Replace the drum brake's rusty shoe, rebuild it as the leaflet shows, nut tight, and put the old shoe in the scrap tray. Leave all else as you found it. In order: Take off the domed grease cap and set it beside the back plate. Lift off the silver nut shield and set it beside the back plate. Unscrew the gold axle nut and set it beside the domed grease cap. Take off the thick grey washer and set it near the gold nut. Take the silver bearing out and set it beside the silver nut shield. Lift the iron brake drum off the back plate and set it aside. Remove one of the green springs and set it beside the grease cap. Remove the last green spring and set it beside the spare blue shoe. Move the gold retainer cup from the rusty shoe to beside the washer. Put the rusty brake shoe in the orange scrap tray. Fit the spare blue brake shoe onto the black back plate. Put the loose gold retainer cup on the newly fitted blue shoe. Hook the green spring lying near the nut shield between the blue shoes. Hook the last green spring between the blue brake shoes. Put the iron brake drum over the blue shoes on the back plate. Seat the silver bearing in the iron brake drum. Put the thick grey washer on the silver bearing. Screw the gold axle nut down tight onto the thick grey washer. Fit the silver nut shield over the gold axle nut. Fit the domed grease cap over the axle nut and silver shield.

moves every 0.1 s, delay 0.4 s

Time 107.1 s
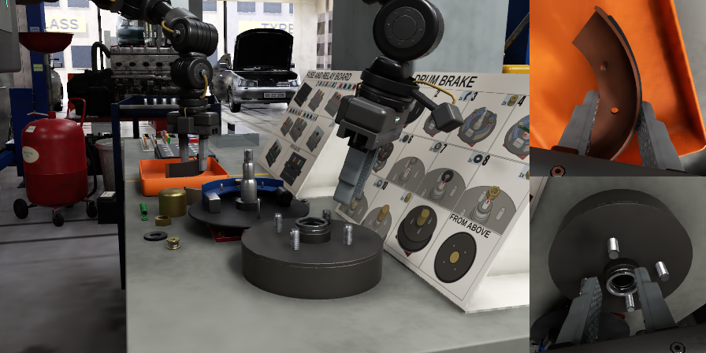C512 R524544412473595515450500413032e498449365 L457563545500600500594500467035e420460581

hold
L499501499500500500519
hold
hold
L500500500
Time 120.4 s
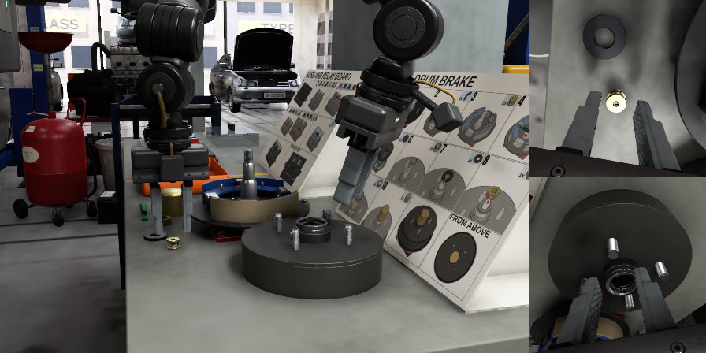C512 R524544412473595515450500413032e498449365 L462566441500600500597500526032e463470495

hold
hold
L500500500500500500469
hold
hold
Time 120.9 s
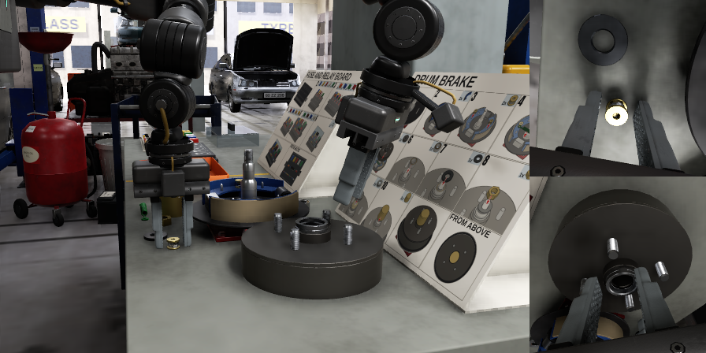C512 R524544412473595515450500413032e498449365 L462571441499600500597501526032e463474495

hold
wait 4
L500496500
L500490500
L503475501
L507461503
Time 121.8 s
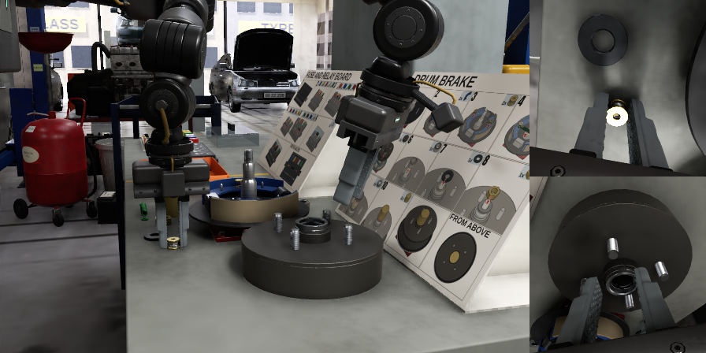C512 R524544412473595515450500413032e498449365 L462571441499600500597501526019e463474495

L520454507e503463510
L533456511e502462511
L547468516e501469511
L554481518
L554494518
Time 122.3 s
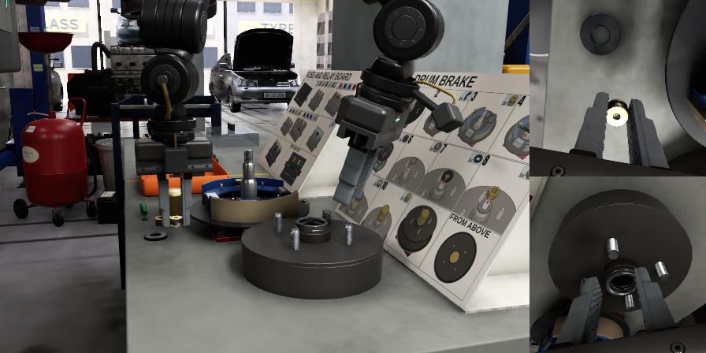C512 R524544412473595515450500413032e498449365 L464560441500600500597500526019e464468496

L549502516
L535508511
L521510507
L508508502
L502505501
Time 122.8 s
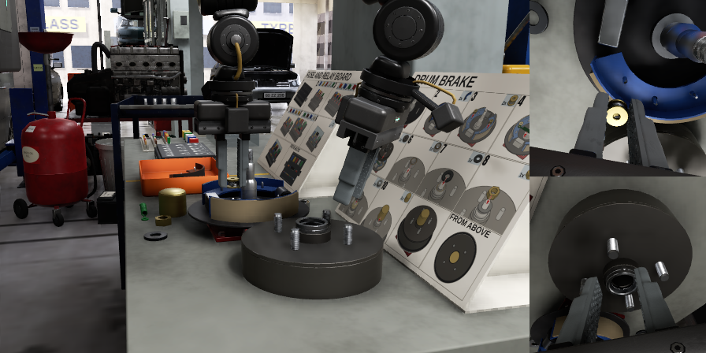C512 R524544412473595515450500413032e498449365 L487549449499600500597501526019e464456500

hold
hold
hold
L500502500
L500505500500499500500
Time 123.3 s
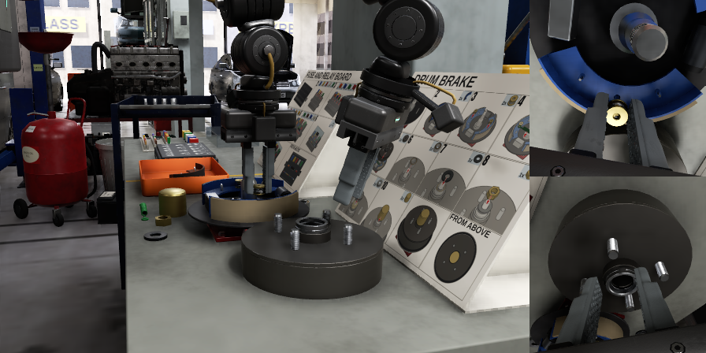C512 R524544412473595515450500413032e498449365 L495552451499600500597501526019e464458498

L500509500
L500512500
L500512500500500499500
L500510500
L500508500
L500510500
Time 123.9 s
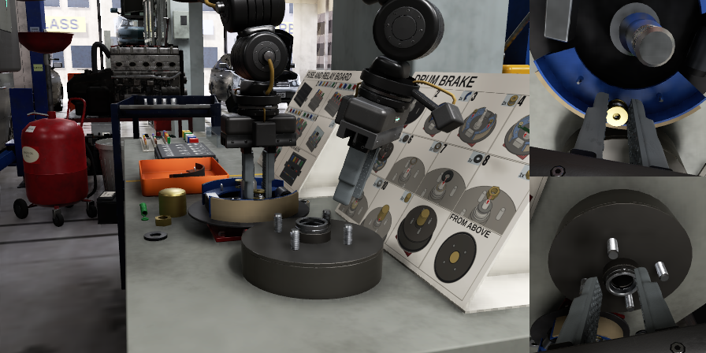C512 R524544412473595515450500413032e498449365 L495555451499600500596501527019e464460497

L500511500
L500511500
hold
L500510500
L500507500
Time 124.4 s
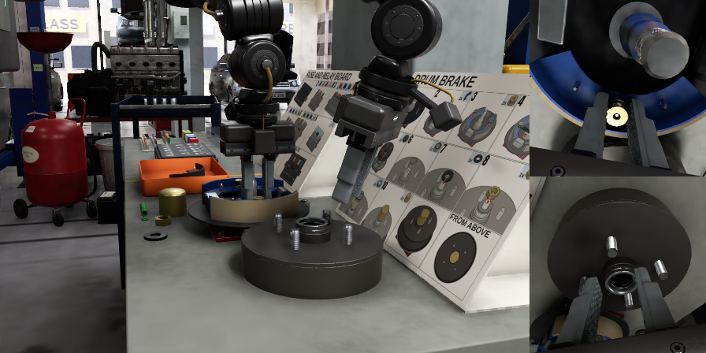C512 R524544412473595515450500413032e498449365 L495557451501600500596499527019e464462497

L500503500
L500500500
L500497500
L500496500
hold
hold
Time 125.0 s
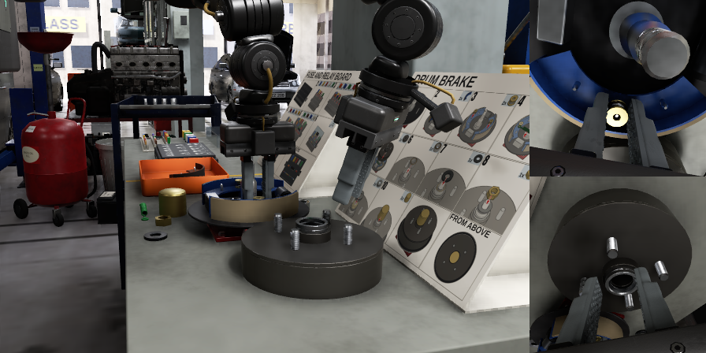C512 R524544412473595515450500413032e498449365 L495558451500600500596500527019e464462497

L500496500500500500512
hold
hold
hold
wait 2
L500500500
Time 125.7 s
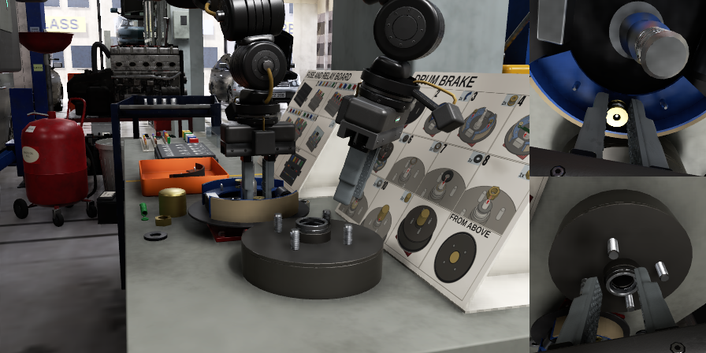C512 R524544412473595515450500413032e498449365 L495558451500600500596500526019e464462498

L499496500
L499486501
L499471501e500478505
L500459507500499500500e499467511
L499452517500498500500e497461522
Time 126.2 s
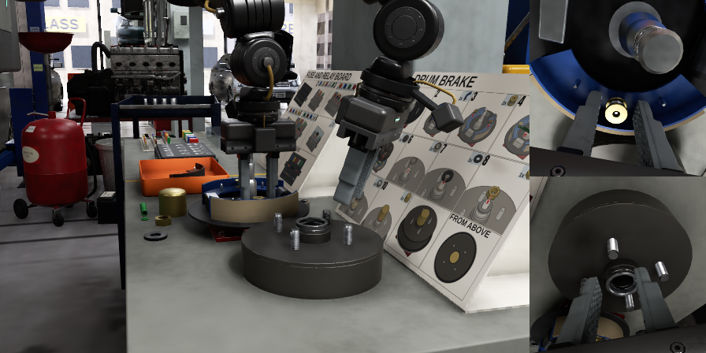C512 R524544412473595515450500413032e498449365 L495556451500600500596500526031e464462497

L497455530500495500493e495463532
L497461541500493500500e492464540
L496473550500492501500e489468543
L496482556500492501500e487477548
L495490558500491501500e486488550
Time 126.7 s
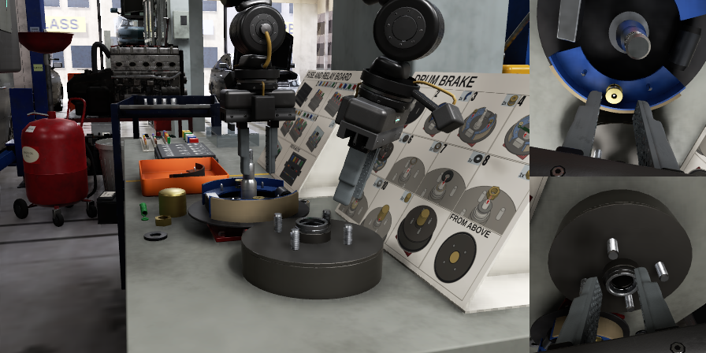C512 R524544412473595516450500413032e498449365 L495542454501600500596499528031e464451502

L495497558500491500500e485495550
L495503559500491500500
L495508558500491500500
L496513557500491501500
L496518555500491501500
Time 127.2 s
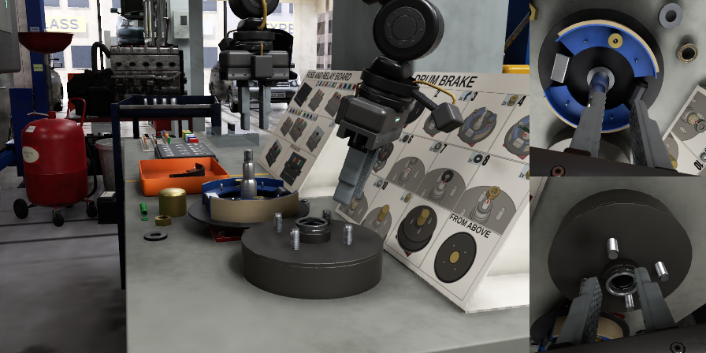C512 R524544412473595515450500413032e498449365 L493529478501600500592500540024e459437524

L496524554500491500500
L496528551500492500500
L496535547501493500500
L497540542501493500500
L497544532500495500500
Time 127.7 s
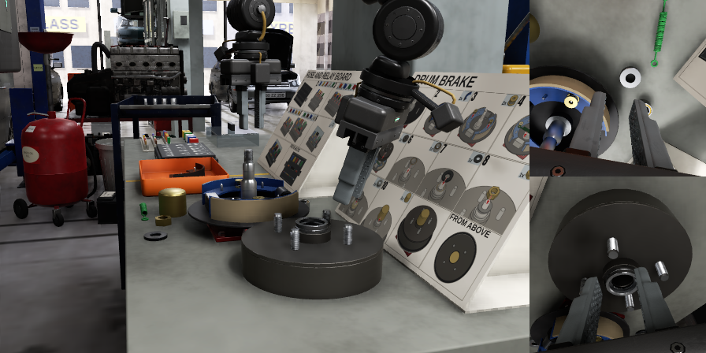C512 R524544412473595515450500413032e498449365 L491534506500600499584500553024e451440546

L498543521500497499500
L499536511
L499526505501499500500
L500515501
L500508500
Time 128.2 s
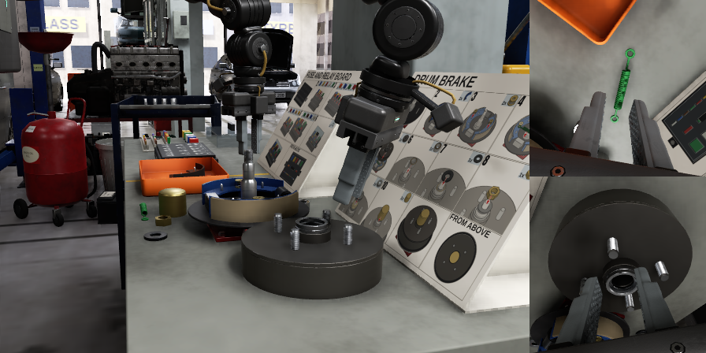C512 R524544412473595515450500413032e498449365 L490551527500600500577500563024e445453558

hold
hold
hold
hold
hold
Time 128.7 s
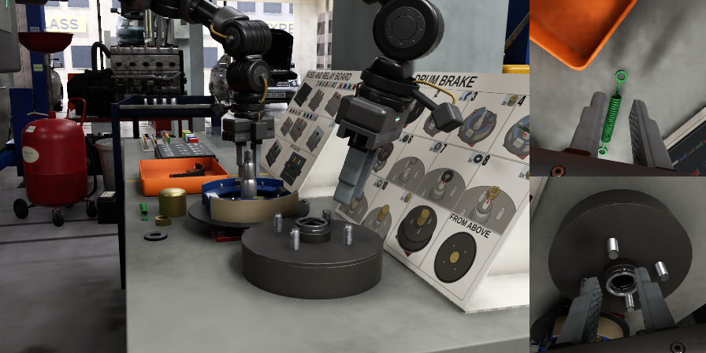C512 R524544412473595515450500413032e498449365 L489563530500600500577500564024e445461558

L500502499
L500505499
L500511499
L500516499
L500517499
L500513500
